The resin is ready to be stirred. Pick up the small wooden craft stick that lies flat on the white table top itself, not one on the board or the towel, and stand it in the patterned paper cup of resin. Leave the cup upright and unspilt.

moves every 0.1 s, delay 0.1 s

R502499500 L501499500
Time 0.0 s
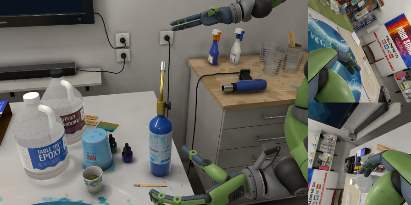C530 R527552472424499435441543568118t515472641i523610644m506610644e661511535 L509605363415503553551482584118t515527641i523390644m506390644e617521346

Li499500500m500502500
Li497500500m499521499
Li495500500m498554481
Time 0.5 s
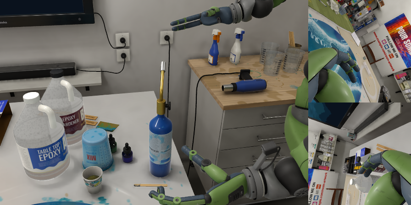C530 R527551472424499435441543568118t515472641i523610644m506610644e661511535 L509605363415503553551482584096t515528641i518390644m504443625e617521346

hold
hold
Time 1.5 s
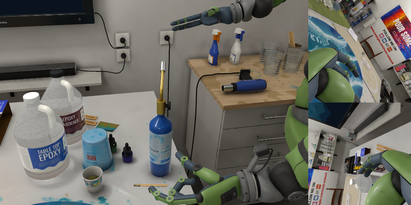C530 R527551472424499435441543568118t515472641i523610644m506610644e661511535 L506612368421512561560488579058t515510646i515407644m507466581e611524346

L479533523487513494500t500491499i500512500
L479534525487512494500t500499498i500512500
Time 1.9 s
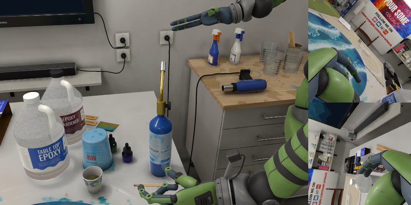C530 R527551472424499435441543568118t515472641i523610644m506610644e662511535 L498626377433528569571495570044t515503645i515423644m507466581e600530347

L485534530485511495500t500496500i500504500
L486532532485511495500t500491501
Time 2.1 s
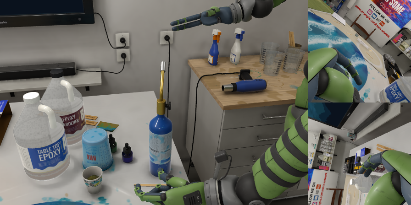C530 R527551472424499435441543568118t515472641i523610644m506610644e662511535 L496633382440536571576499565041t515502645i515425644m506466581e594533348

L488531535485510494500t500498500i500504499
L490530537485510494500t500488502i501515496m500500497
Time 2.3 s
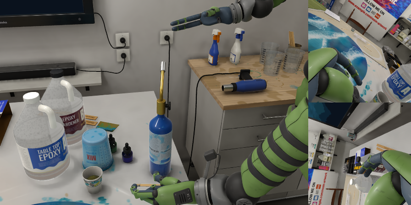C530 R527552472424499435441543568118t515472641i523610644m506610644e662511535 L493639389446545571580503559036t515497646i515427644m506466580e590535351

L491530538484509495500t500497500i499500500m500501501
L491529539484508495500t500496500i500496501m500501501
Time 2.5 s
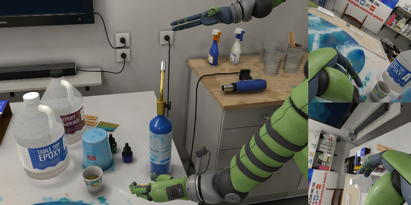C530 R527551472424499435441543568118t515472641i523610644m506610644e662511535 L492645395452554569584505554027t516493646i516435642m506465579e585537355

L490528540483508495500t499499499
L489528540483507496500e477509544
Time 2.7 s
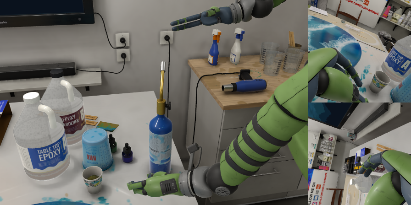C530 R527552472424499435441543568118t515472641i523610644m506610644e662511535 L490651403457562566587508549032t516494646i515428643m506466580e581539361

L488528538483507496500t499498500e478510548
L487529535483506496500
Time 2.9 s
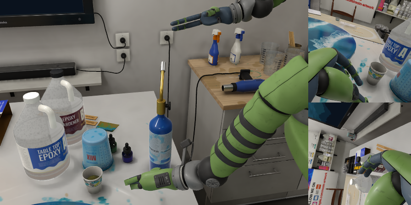C530 R527551472424499435441543568118t515472641i523610644m506610644e662511535 L488657409462570561589511544031t516492646i515427644m506466580e577541370

L488527528484505497500
L491523520486504497500
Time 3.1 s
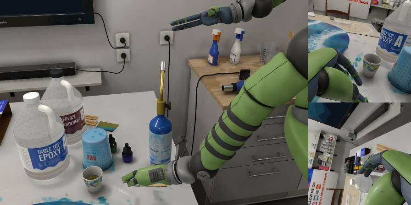C530 R527552472424499435441543568118t515472641i523610644m506610644e662511535 L486663415466577554591513539031t516492646i515427644m506466580e573543378

L495517511489503498500
L498511505492502499500
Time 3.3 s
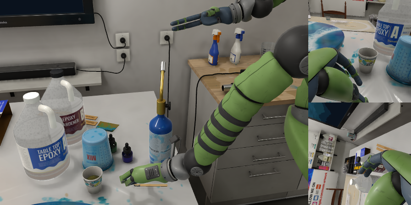C530 R527552472424499435441543568118t515472641i523610644m506610644e662511535 L485667417469581549592514536031t516492646i515427644m506466580e572545384

L500507501495501500500
R501499500
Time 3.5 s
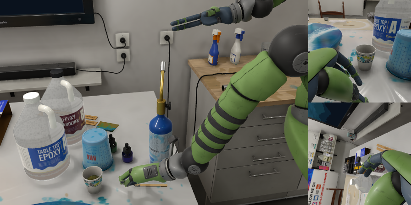C530 R527551472424499435441543568118t515472641i523610644m506610644e662511535 L484669417469583546593515535031t516492646i515427644m506466580e571546387

L501500500
hold
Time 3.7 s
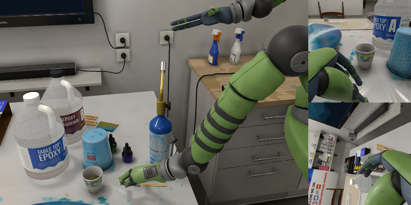C530 R527551472424499435441543568118t515472641i523610644m506610644e662511535 L484669417469583546593515535031t516492646i515427644m506466580e571546387

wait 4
L502498500
hold
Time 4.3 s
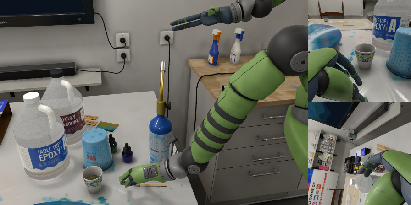C530 R527551472424499435441543568118t515472641i523610644m506610644e662511535 L484669417469583546593515535031t516492646i515427644m506466580e571546387

hold
hold
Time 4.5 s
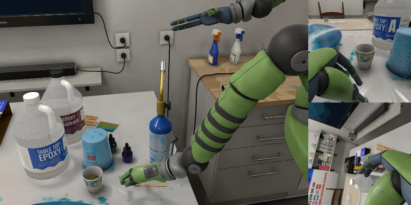C530 R527551472424499435441543568118t515472641i523610644m506610644e662511535 L485669417469583546593515535031t516492646i515427644m506466580e571545387

L500505499
L500511498
L500514498500500499500
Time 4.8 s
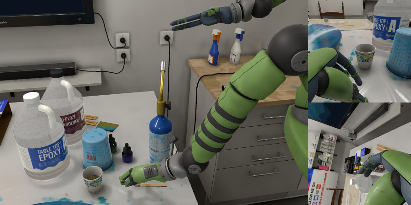C530 R527551472424499435441543568118t515472641i523610644m506610644e662511535 L484670417469583546593515535031t516492646i515427644m506466580e570547387

L501511499501499499500
L505507499501496500500
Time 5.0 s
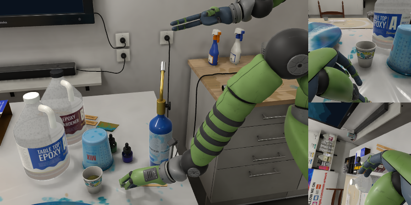C530 R527552472424499435441543568118t515472641i523610644m506610644e662511535 L484672417470584546593515535031t516492646i515427644m506466580e569548387

L511505499500493500500
L521505499499489500500t497500500
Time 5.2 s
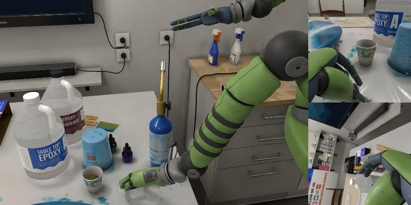C530 R527551472424499435441543568118t515472641i523610644m506610644e662511535 L485673417468583546592514537029t518491646i515427644m506466581e569548388

L529504499499485500500t496501499
L538504499499483500500t494501499
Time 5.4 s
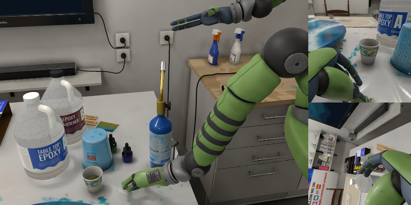C530 R527552472424499435441543568118t515472641i523610644m506610644e662511535 L488673417465583544589514544029t519490646i515427644m506466581e571546393

L542504499499482500500
L545504499499482500500t493503499e514492538
